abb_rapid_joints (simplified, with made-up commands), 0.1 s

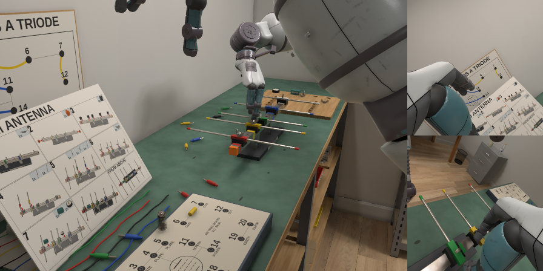R joints 96 35 -88 89 115 -70 -73, 661 -31 132, 1 1 -100, -48 88 0, 26, tips 21 26 153, 22 90 155, 8 54 92. L joints 34 58 28 114 69 -78 1, 625 547 452, 42 -7 -91, -89 16 -42, 119, tips 21 14 152, 30 -130 154, 6 -130 154. Torso joints 509. Base. Camera 286 1056 498, 42 -83 -37, -89 -46 0
T_ROB_R: MoveAbsJ [95.9,35.3,-88.3,89.0,114.8,-69.7,-73.0], v10, fine, tool0;
T_ROB_R: g_MoveTo 25.8;
T_ROB_R: Set_thumb [21.2,26.2,153.1];
T_ROB_R: Set_index [21.8,90.4,154.9];
T_ROB_R: Set_middle [8.1,54.5,92.3];
T_ROB_L: MoveAbsJ [33.6,57.9,27.9,114.4,69.1,-78.0,0.8], v10, fine, tool0;
T_ROB_L: g_MoveTo 119.0;
T_ROB_L: Set_thumb [21.4,13.6,151.9];
T_ROB_L: Set_index [29.9,-129.6,153.6];
T_ROB_L: Set_middle [5.8,-130.1,154.5];
Set_torso [508.9];
Set_base [0.0,0.0,0.0];

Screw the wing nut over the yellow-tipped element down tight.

T_ROB_R: MoveAbsJ [95.9,32.6,-88.4,88.8,114.9,-73.4,-76.5], v150, fine, tool0;
T_ROB_R: g_MoveTo 25.1;
T_ROB_R: Set_thumb [21.4,25.7,153.2];
T_ROB_R: Set_index [21.5,88.6,154.9];
T_ROB_R: Set_middle [8.5,54.6,92.3];
T_ROB_L: MoveAbsJ [33.7,57.9,27.9,114.1,69.2,-77.9,0.6], v20, fine, tool0;
T_ROB_L: Set_thumb [21.4,13.5,151.9];
Set_base [-0.1,0.0,0.0];
